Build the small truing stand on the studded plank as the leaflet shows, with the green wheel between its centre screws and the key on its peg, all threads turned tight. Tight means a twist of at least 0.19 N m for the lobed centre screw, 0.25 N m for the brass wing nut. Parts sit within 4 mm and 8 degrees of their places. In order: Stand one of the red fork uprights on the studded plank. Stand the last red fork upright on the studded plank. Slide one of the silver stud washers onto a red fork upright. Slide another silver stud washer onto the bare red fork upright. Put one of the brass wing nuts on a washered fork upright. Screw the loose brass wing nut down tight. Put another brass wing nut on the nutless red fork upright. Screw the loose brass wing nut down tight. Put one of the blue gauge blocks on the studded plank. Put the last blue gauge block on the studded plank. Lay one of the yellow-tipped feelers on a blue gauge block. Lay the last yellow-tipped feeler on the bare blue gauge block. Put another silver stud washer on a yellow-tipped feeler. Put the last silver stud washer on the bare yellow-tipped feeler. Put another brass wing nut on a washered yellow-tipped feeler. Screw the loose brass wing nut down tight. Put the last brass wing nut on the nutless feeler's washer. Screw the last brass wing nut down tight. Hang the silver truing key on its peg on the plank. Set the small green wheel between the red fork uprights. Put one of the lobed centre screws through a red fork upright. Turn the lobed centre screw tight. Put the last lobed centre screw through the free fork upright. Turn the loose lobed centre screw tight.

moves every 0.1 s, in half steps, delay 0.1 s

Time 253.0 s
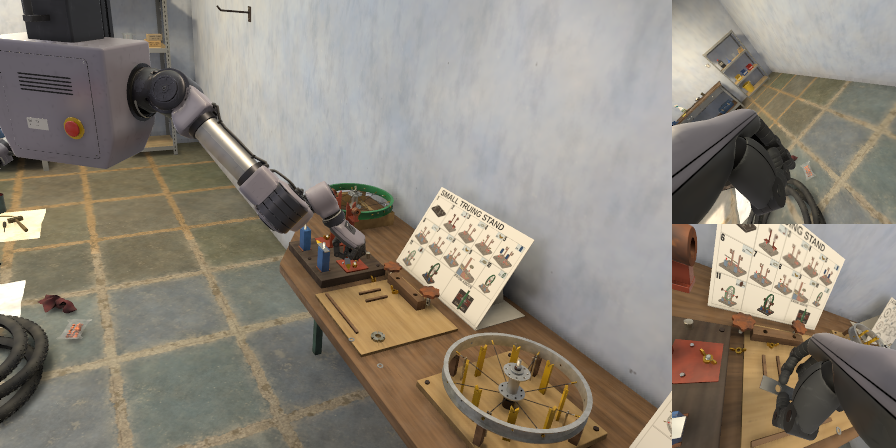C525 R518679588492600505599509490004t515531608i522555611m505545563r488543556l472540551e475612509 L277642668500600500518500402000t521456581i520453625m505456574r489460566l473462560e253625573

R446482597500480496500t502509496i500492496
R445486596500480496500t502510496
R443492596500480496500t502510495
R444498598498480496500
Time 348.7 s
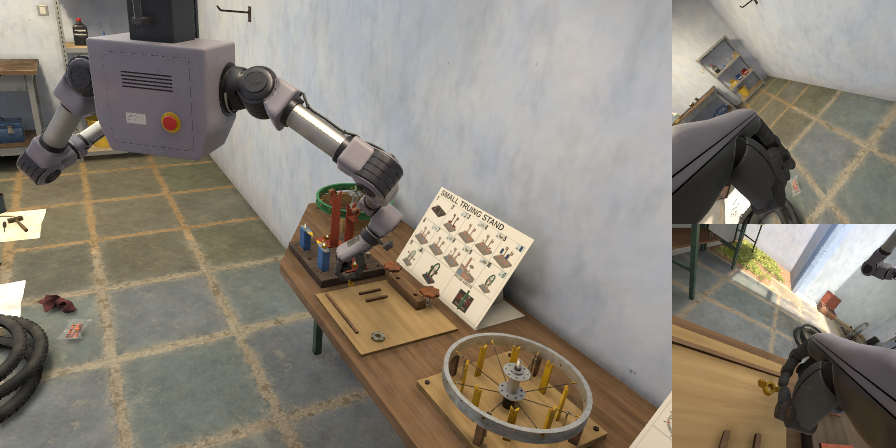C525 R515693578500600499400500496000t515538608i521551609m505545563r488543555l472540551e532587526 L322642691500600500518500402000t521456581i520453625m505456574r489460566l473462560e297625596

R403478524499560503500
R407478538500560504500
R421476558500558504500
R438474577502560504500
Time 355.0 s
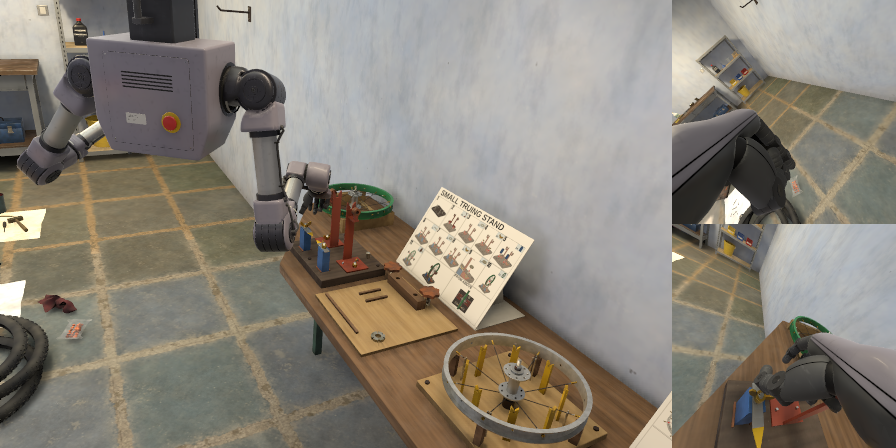C525 R489674644494600506506494600018t557558605i527611618m505571621r489549602l473538577e470641541 L322642691500600500518500402000t521456581i520453625m505456574r489460566l473462560e297625596

Rt487528481i501510491r494558476
Rt491509494i500500501m500507494
Rt497494505i497478517m500478513r500496503l498510492
Rt496478511i494445528m500430515r504456522l503488504
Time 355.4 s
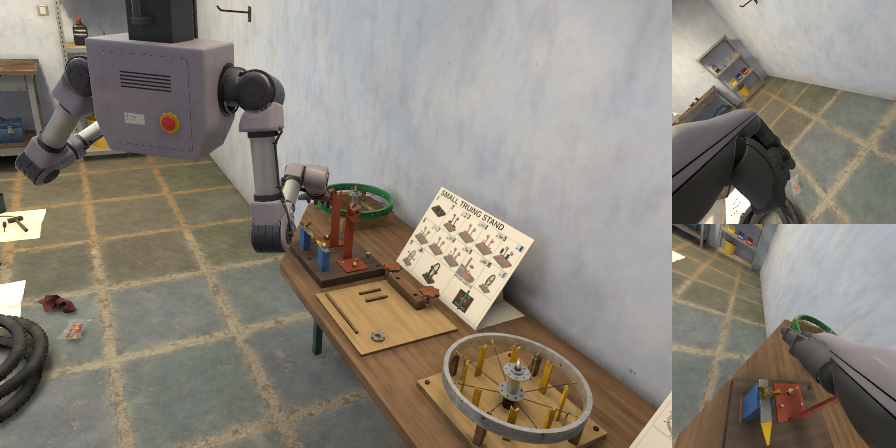C525 R488675642493600505506495600025t556602576i530639603m505647608r480643599l459609597e468641540 L321642690500600500518500402000t521456581i520453625m505456574r489460566l473462560e297625596

Rt486465511i492423521m500403481r508411505l511448500
Rt473456503i494437506m500424454r507410466l513434476
Rt471461496m500466454r504443450l510448460
Rt481476495r501483465
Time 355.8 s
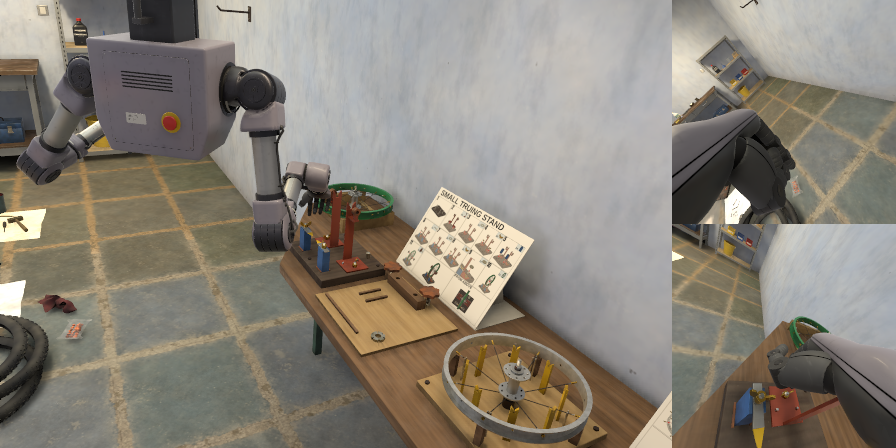C525 R490674644494600506506494600000t542570587i522565629m505550597r488556605l469558597e469641541 L322642691500600500518500402000t521456581i520453625m505456574r489460566l473462560e297625596

Rt491490497m500499494
Rt496498497i500498499m500500498r500500494l500499494
R499500503504490498500t497498498i500495498r500501495l500500496
R495502504509472496500m500500499l500501496
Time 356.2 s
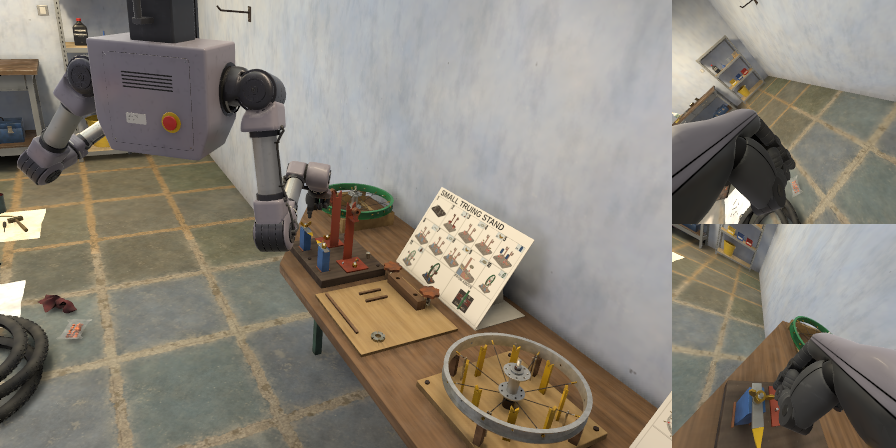C525 R489674644494600506506494600000t523546582i521551626m505544575r489539570l473537563e470641541 L322642691500600500518500402000t521456581i520453625m505456574r489460566l473462560e297625596

R494504507514460496500
R493506508514454498500i500499500
R493506510514454498500
R493504510517454499500
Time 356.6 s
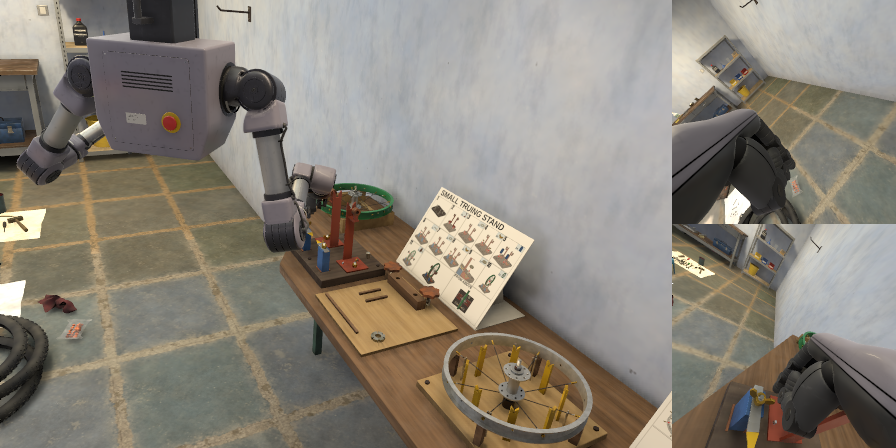C525 R488675646495599512482487598000t521544581i520548624m505544574r489540566l473538559e478639539 L322642691500600500518500402000t521456581i520453625m505456574r489460566l473462560e297625596

R494502507513464500500
hold
hold
hold
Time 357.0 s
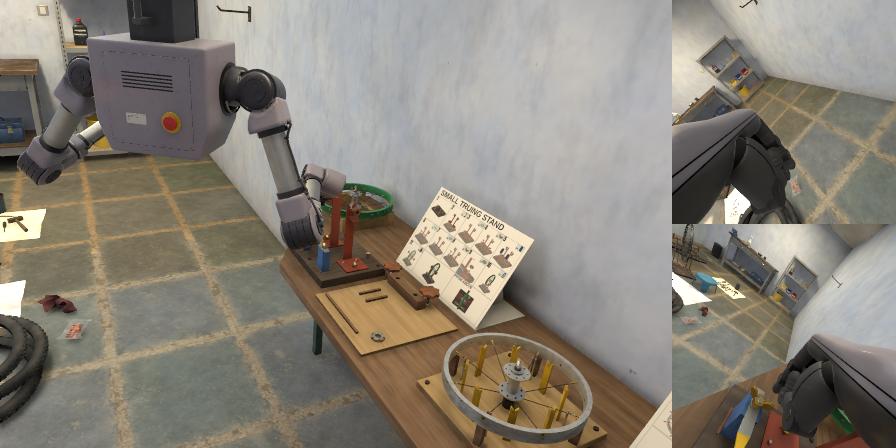C525 R487675647492598519459480589000t521544581i520547625m505544574r489540566l473538559e487636539 L322642691500600500518500402000t521456581i520453625m505456574r489460566l473462560e297625596

hold
R500514500500498500500
R502524499
R510522498
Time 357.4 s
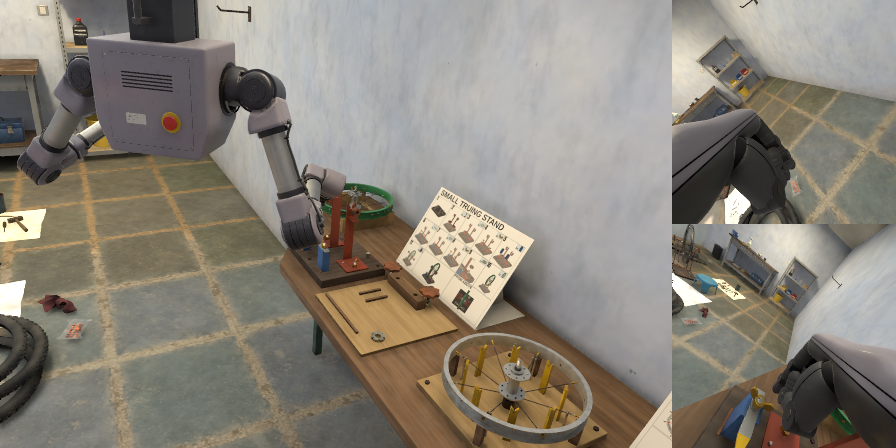C525 R487676647491598519459479589000t521544581i520547625m505544574r489540566l473538559e487636539 L322642691500600500518500402000t521456581i520453625m505456574r489460566l473462560e297625596

R520512491
R523506478
R518502468
R502500462i500498499
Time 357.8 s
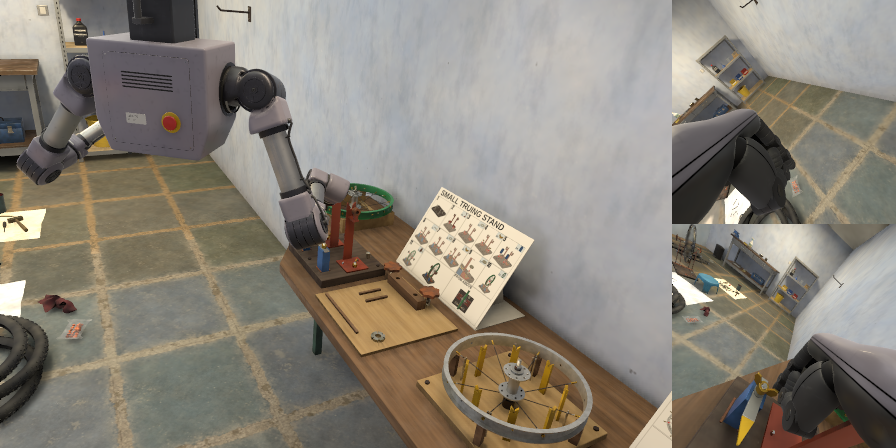C525 R490679646491598519458479589000t521544581i520548625m505544574r489540566l473538559e491634537 L322642691500600500518500402000t521456581i520453625m505456574r489460566l473462560e297625596

R489502461i500498499
R473502470i499494498
R463502482i499492497
R458500499i500495499
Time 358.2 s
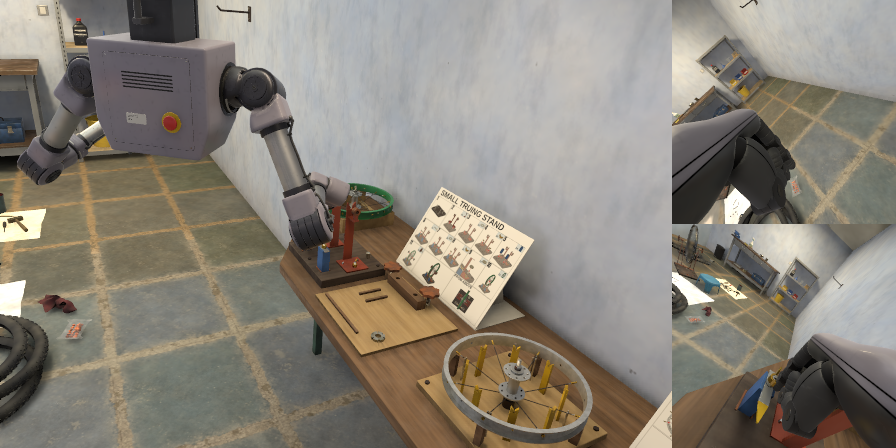C525 R488679639492598519458479589000t521544581i520548625m505544574r489540566l473538559e490632529 L322642691500600500518500402000t521456581i520453625m505456574r489460566l473462560e297625596

R463500515
R475500531
R488500541
R506498541i500501501
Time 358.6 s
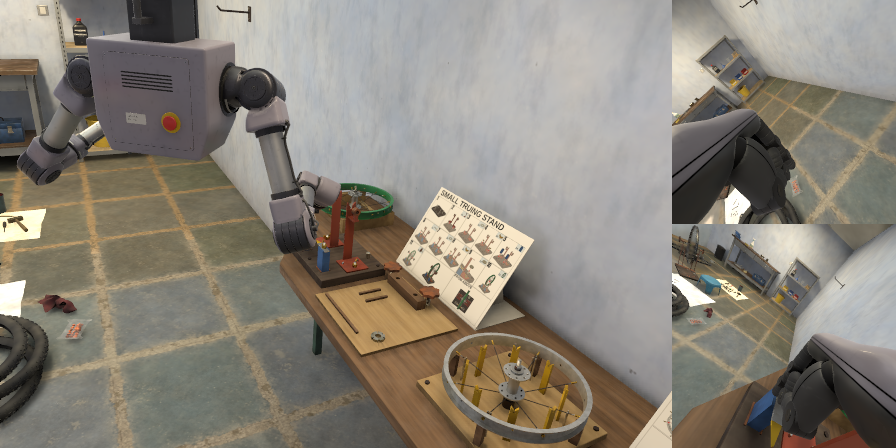C525 R482680642491598519458479589000t521544580i520543623m505544574r489540566l473538559e481637534 L322642691500600500518500402000t521456581i520453625m505456574r489460566l473462560e297625596

R521498537i500505502
R534498522i500503501
R541498508i501506502
R539500489i500503501
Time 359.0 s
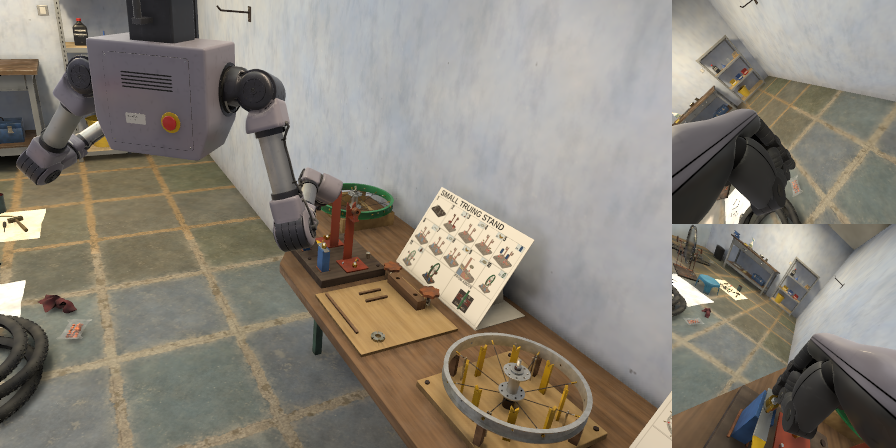C525 R486679647491598519458479589000t521544581i520547624m505544574r489540566l473538559e487636539 L321642691500600500518500402000t521456581i520453625m505456574r489460566l473462560e297625596

R530500475i500502501
R515500465i500498499
R500502461
R483502464i499493498
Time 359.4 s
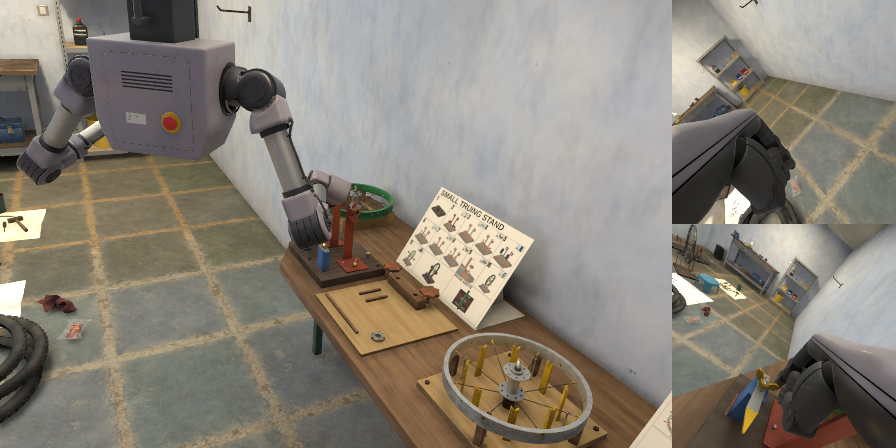C525 R491679642491598519458479588000t521544581i521553626m505544574r489540566l473538559e493631532 L322642691500600500518500402000t521456581i520453625m505456574r489460566l473462560e297625596

R470502472i500496499
R461502492i500498499
R459502508
R467500524
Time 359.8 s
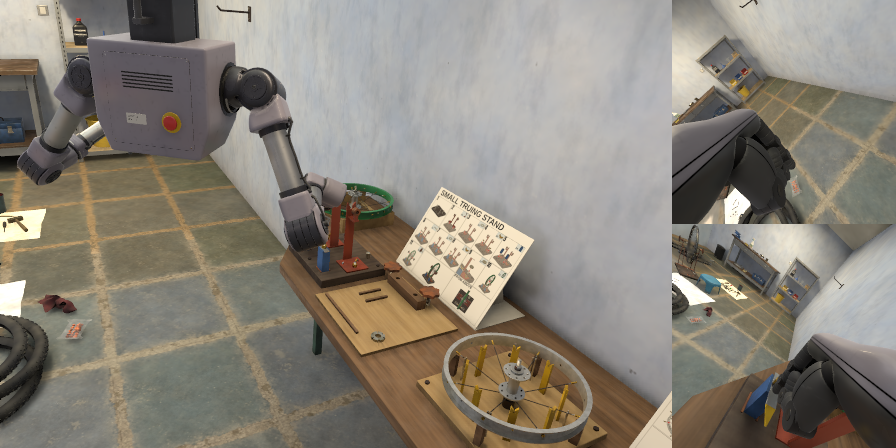C525 R486680638492598519458479589000t521544581i520545624m505544574r489540566l473538559e489632529 L322642691500600500518500402000t521456581i520453625m505456574r489460566l473462560e297625596

R478500534
R496500539i500505502
R511500539
R527498530i501506503
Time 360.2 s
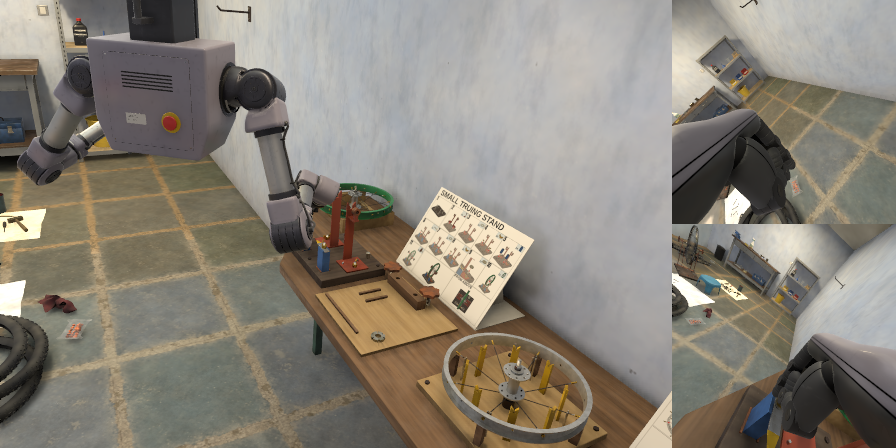C525 R482680644491598519458479589000t521544581i520542622m505544574r489540566l473538559e481637537 L321642691500600500518500402000t521456581i520453625m505456574r489460566l473462560e297625596

R536498516i500506502
R541498499
R536500483
R523500469i500502500
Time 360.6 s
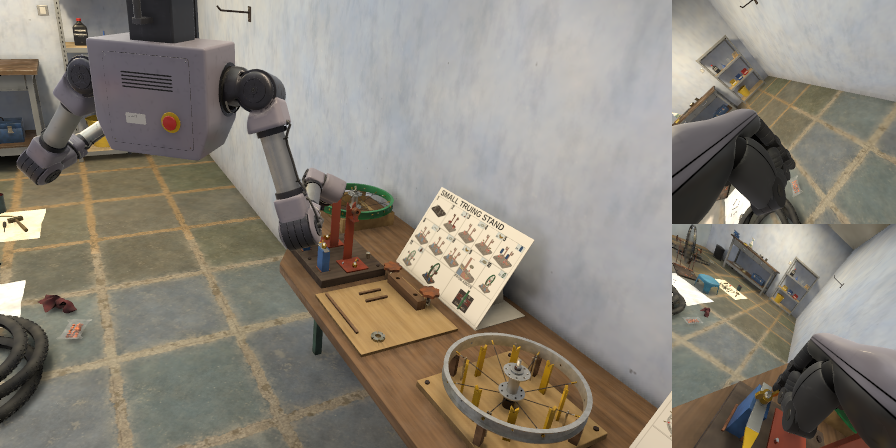C525 R489680646491598519458479589000t521544580i520548625m505544574r489540566l473538559e490634537 L321642691500600500518500402000t521456581i520453625m505456574r489460566l473462560e297625596

R508500461
R491502462
R479502468
R465502481i500500499
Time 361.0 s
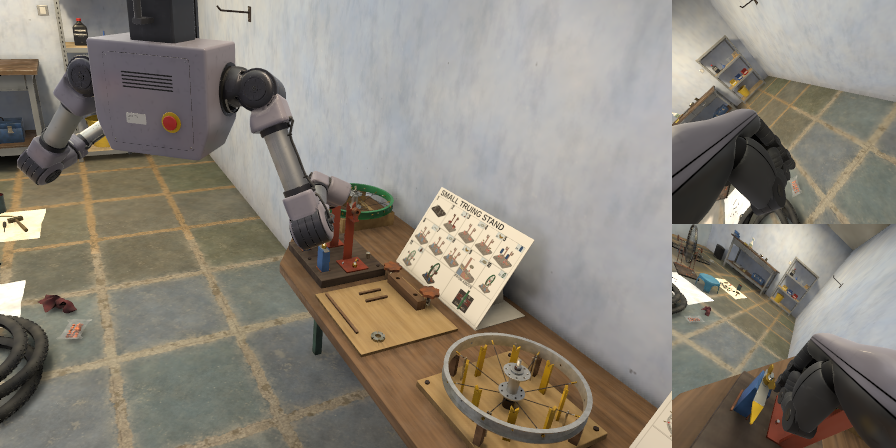C525 R490680641492598519458479588000t521544580i521549625m505544574r489540566l473538559e493631531 L322642691500600500518500402000t521456581i520453625m505456574r489460566l473462560e297624596

R458502495
R460500514
R469500529i500502501
R489500538
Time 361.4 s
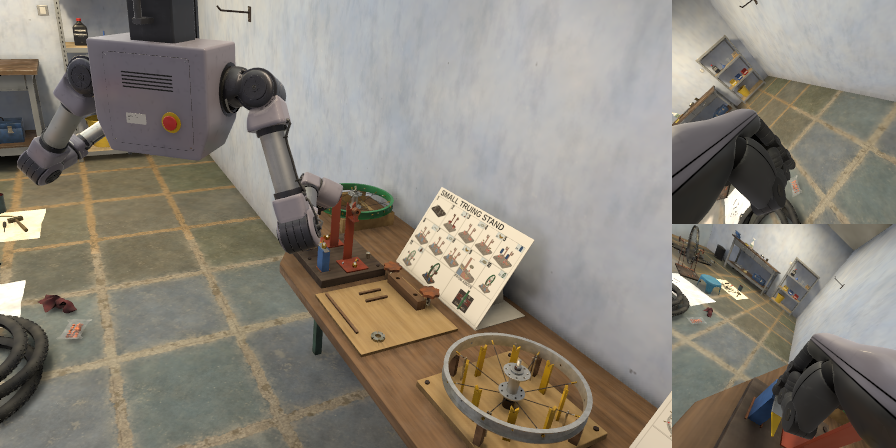C525 R483680640491598519458479589000t521544580i520544623m505544574r489540566l473538559e482636532 L321642691500600500518500402000t521456581i520453625m505456574r489460566l473462560e297625596

R503500540i500503501
R520498535i500504502
R531498525i501506502
R539498508
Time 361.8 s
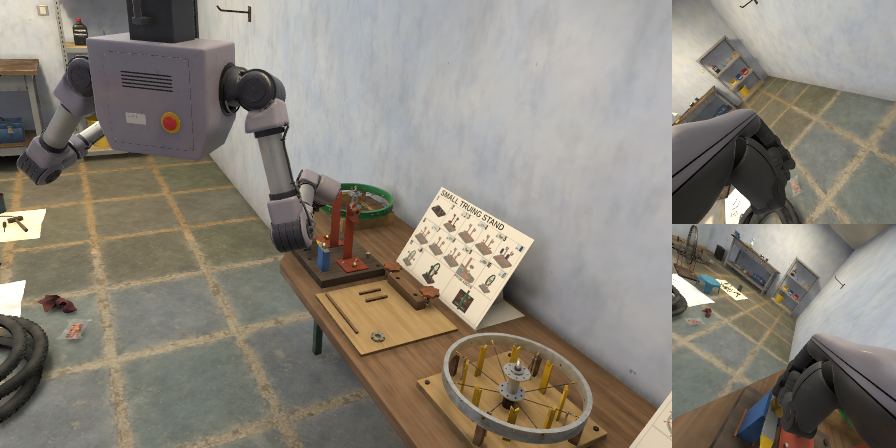C525 R483680646491598518458480589000t521544580i520543623m505544574r489540566l473538559e482637538 L321642691500600500518500402000t521456581i520453625m505456574r489460566l473462560e297625596

R541500492i500504501
R530500475i500505501
R519500465
R500502462
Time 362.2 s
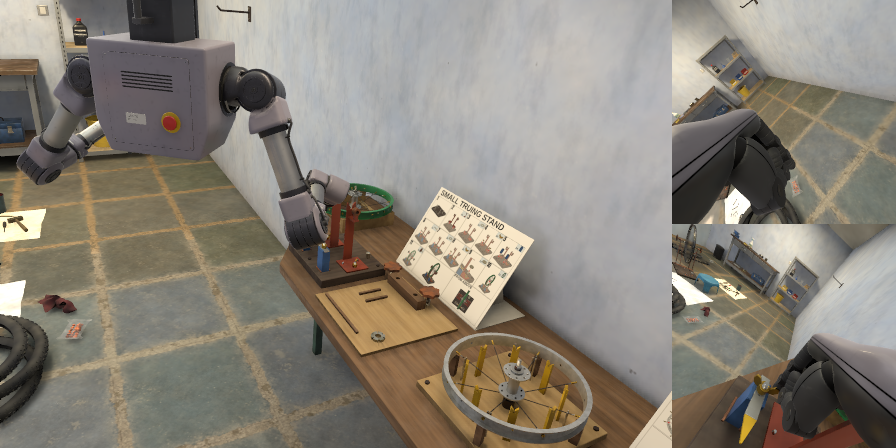C525 R490680645491598519458479589000t521544581i521549625m505544574r489540566l473538559e491634536 L321642691500600500518500402000t521456581i520453625m505456574r489460566l473462560e297625596

R486502465i500501500
R470502474i500499500
R463502486i500499500
R460502503i500499500
